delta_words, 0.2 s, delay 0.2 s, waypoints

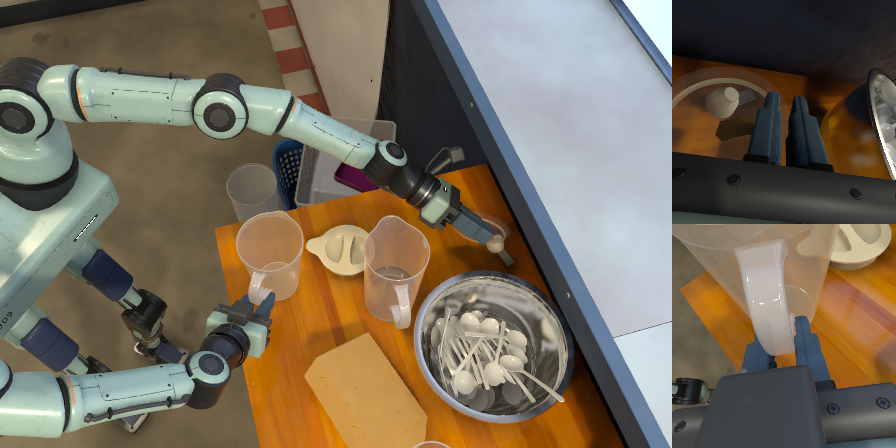R -140 1033 448, 27 54 80, 95 -2 -31, 22. L 262 1017 571, 82 38 -43, -19 -53 -83, 11. Camera 1101, -1 86 50, 100 1 0

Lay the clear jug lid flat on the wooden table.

R right 0 tipaway 0 close 22 L left 17 up 1 near 25 tipaway 3 cw 6 tipleft 7 close 11
